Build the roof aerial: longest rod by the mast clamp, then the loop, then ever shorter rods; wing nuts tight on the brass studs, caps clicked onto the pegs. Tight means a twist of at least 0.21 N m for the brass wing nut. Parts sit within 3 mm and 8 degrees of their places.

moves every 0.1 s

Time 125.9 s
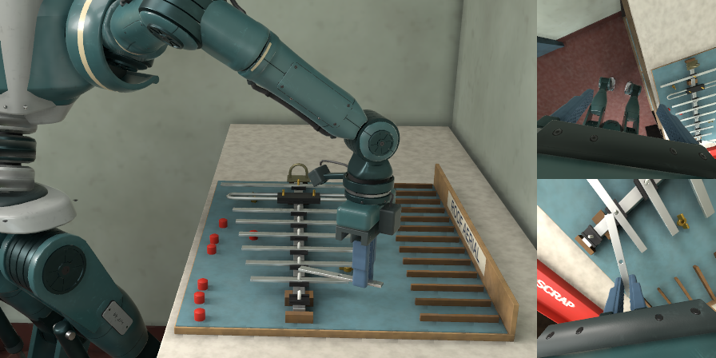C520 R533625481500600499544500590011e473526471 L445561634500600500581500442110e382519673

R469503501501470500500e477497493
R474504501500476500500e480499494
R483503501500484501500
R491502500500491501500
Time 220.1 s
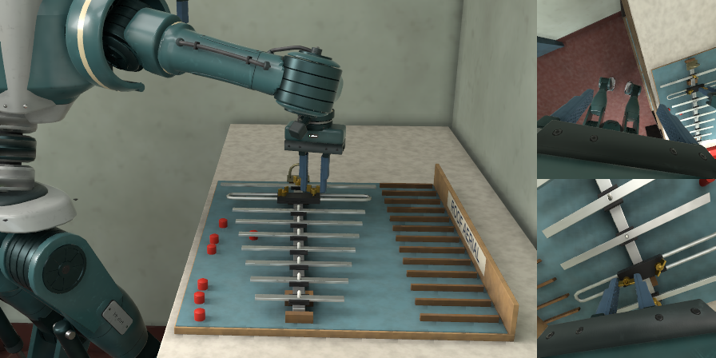C520 R524628580500600500403500525027e515559508 L445561634500600500581500442110e382519674

R500505500
R500500500
hold
hold
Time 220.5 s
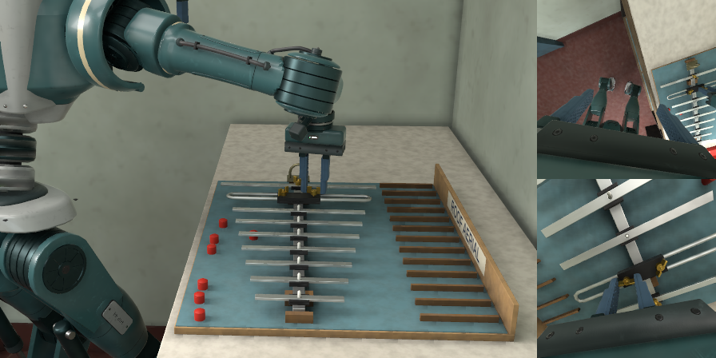C520 R524628580500600500403500525027e515559508 L445561634500600500581500442110e382519674

hold
hold
hold
R500500500501516500500
R500501500501533500500
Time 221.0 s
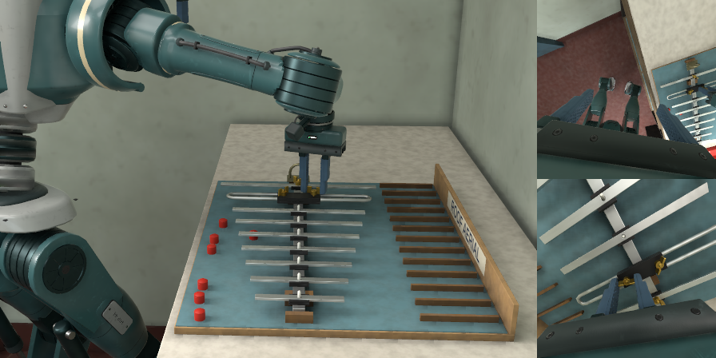C520 R524628580500600500405500532027e515559507 L445561634500600500581500442110e382519674

R500501500500548500500
R500501500500557500500
R500501500500561500500
R500501500500562500500
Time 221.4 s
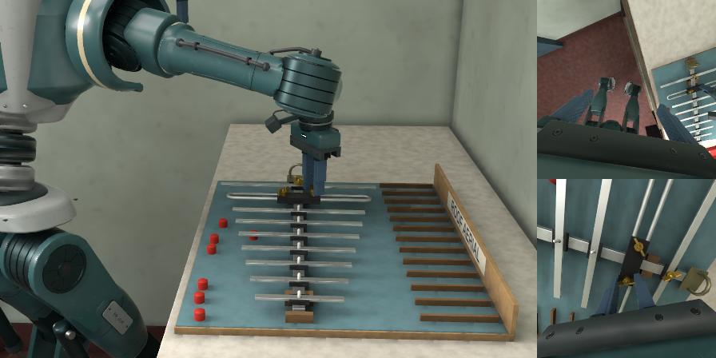C520 R524628580501600500464500593027e515559507 L445561634500600500581500442110e382519674

R500501500500562500500
R500501499500562500500
R500501499500562500500
R500501499500562500500
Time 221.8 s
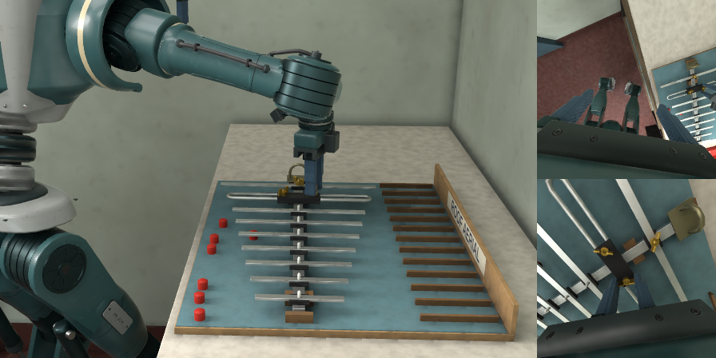C520 R524628580501600500550500587027e515560508 L445561634500600500581500442110e382519674

R500501499500562500500
R500501499500562500500
R500501499500563501500
R500501499500563501500
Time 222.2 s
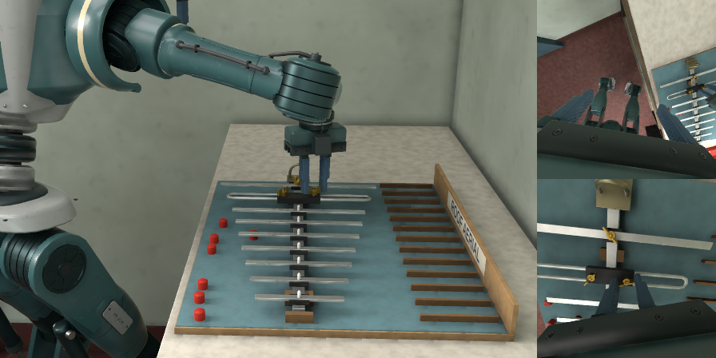C520 R524628580500600500599500516027e514561508 L445561634500600500581500442110e382519674

R500501499499562500500
R500501499499562500500
R499501499500562501500
R499501499500562501500
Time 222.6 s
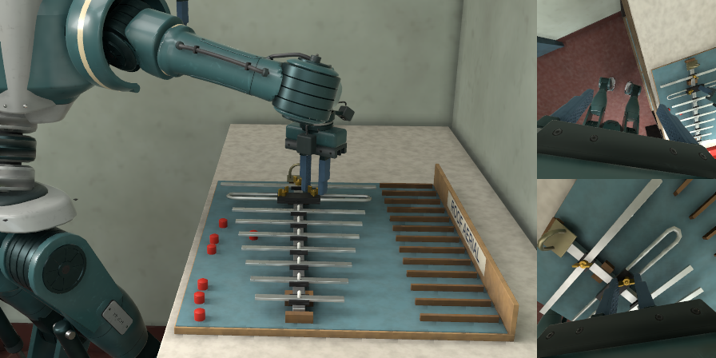C520 R525628580500600500575500433027e514561507 L445561634500600500581500442110e382519674

R499501499499562501500
R499501499499562501500e501497501
R499501499500562501500
R499501499500562501500
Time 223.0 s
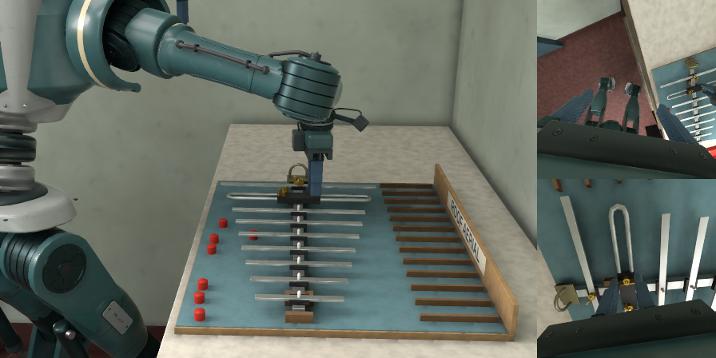C520 R525628580500600500496500400027e514560507 L445561634500600500581500442110e382519674

R499501499500562501500
R499501499499562501500
R499501499499562501500
R499501499500561500500
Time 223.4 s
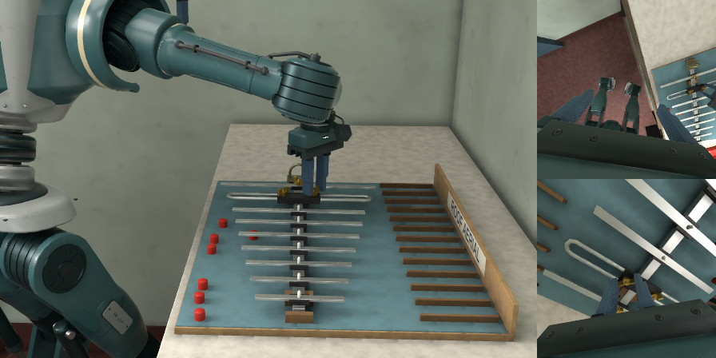C520 R525628580500600501427500432027e514561507 L445561634500600500581500442110e382519674

R499501500500554500500
R499501500500543501500
R499501500500525501500
hold
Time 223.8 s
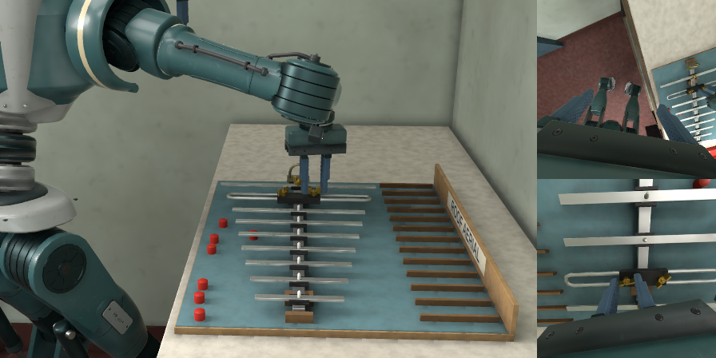C520 R524628580500600501401500487027e514561507 L445561634500600500581500442110e382519674

hold
hold
R500501500500484500510
R500501500500467500507
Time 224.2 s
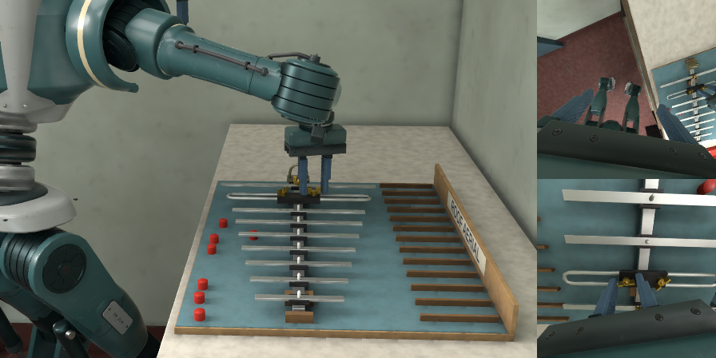C520 R524629580500600501404500473036e514561507 L445561634500600500581500442110e382519674

R500500501500452500500
R500499501500443500500
R500499500500439500500
R500500500500439500500
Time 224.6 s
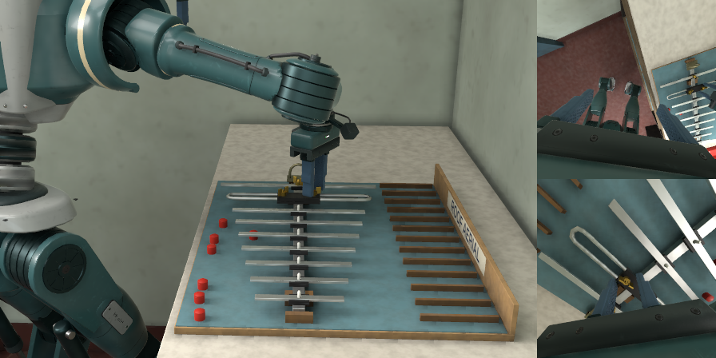C520 R524628580500600500452500412034e514561507 L445561634500600500581500442110e382519674

R500501500500439500500
R500501500500438500500
R500500500501438500500
R500500500501438500500
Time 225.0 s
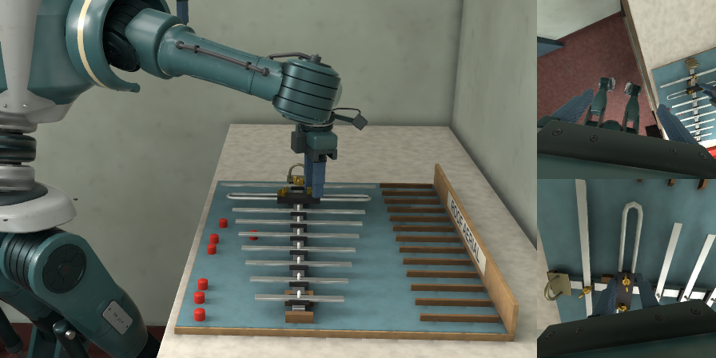C520 R524629580499600500537500407034e514561507 L445561634500600500581500442110e382519674

R500500500500439500500
R500500500500439500500
R501500500501439500500
R501500500501438500500
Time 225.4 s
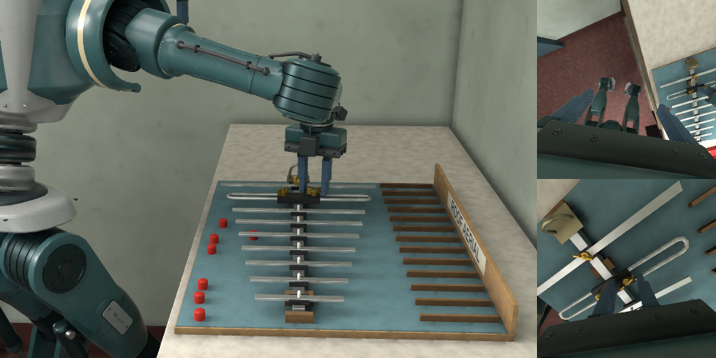C520 R524629580500600500595500469034e514561508 L445561634500600500581500442110e382519674

R500500500500438500500
R500500500500438500500
R500500500501439500500
R500500500501439500500
